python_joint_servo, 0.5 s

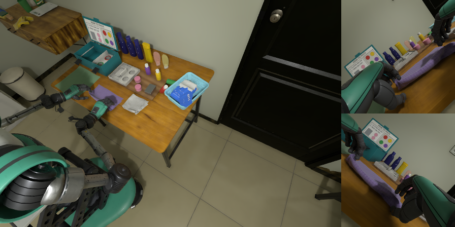R joints 35 24 -72 113 -40 -70 76, 484 41 739, 57 8 -81, 81 11 58, 33, tips 15 24 124, 21 71 125, 4 73 125, -13 71 122, -28 74 110. L joints -11 44 -4 123 14 -18 24, 500 228 740, 54 -17 -82, -78 26 -57, 36, tips 15 -22 124, 21 -74 125, 4 -73 125, -13 -72 122, -28 -72 109. Torso joints 170. Base. Camera 227 -613 1528, 42 30 -86, 48 -87 -7
right.servo_j([0.616, 0.421, -1.254, 1.971, -0.691, -1.216, 1.332])
right.gripper.move(0.033)
right.move_thumb(0.015, 0.024, 0.124)
right.move_index(0.021, 0.071, 0.125)
right.move_middle(0.004, 0.073, 0.125)
right.move_ring(-0.013, 0.071, 0.122)
right.move_little(-0.028, 0.074, 0.110)
left.servo_j([-0.200, 0.771, -0.076, 2.139, 0.248, -0.315, 0.414])
left.gripper.move(0.036)
left.move_thumb(0.015, -0.022, 0.124)
left.move_index(0.021, -0.074, 0.125)
left.move_middle(0.004, -0.073, 0.125)
left.move_ring(-0.013, -0.072, 0.122)
left.move_little(-0.028, -0.072, 0.109)
torso.move(0.170)
base.move(0.000, 0.000, 0.000)

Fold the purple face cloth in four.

right.servo_j([0.615, 0.422, -1.255, 1.977, -0.690, -1.220, 1.329])
right.gripper.move(0.043)
right.move_thumb(0.015, 0.016, 0.125)
right.move_index(0.021, 0.074, 0.126)
right.move_ring(-0.013, 0.074, 0.121)
right.move_little(-0.027, 0.076, 0.109)
left.servo_j([-0.206, 0.770, -0.073, 2.144, 0.246, -0.317, 0.414])
left.gripper.move(0.037)
left.move_thumb(0.015, -0.020, 0.124)
left.move_index(0.021, -0.072, 0.125)
left.move_middle(0.004, -0.072, 0.125)
left.move_ring(-0.012, -0.072, 0.122)
left.move_little(-0.027, -0.075, 0.109)
